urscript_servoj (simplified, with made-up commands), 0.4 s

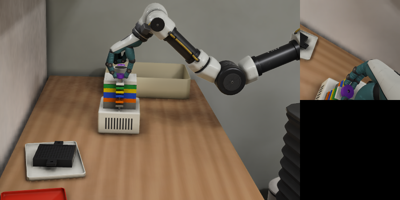R joints 62 7 73 -6 -96 13, 667 -316 207, 0 0 -100, 94 -34 0, 20, tips 16 30 124, 24 64 125, 6 65 125, -9 40 63, -21 40 57. Torso joints 297. Base. Camera 948 1258 623, -23 -93 -30, -97 22 5
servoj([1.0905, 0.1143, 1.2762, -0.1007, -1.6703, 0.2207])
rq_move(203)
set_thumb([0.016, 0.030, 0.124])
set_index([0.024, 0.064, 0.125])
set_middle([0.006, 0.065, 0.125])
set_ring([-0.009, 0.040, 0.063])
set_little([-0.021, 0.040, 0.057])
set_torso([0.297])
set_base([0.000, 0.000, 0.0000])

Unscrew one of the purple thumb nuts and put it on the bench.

servoj([1.1989, 0.2970, 1.1150, 0.5803, -1.7224, -0.5586])
rq_move(244)
set_thumb([0.016, 0.048, 0.118])
set_index([0.022, 0.054, 0.123])
set_middle([0.005, 0.056, 0.122])
set_ring([-0.010, 0.040, 0.058])
set_little([-0.021, 0.040, 0.054])
set_base([0.000, 0.000, 0.0001])
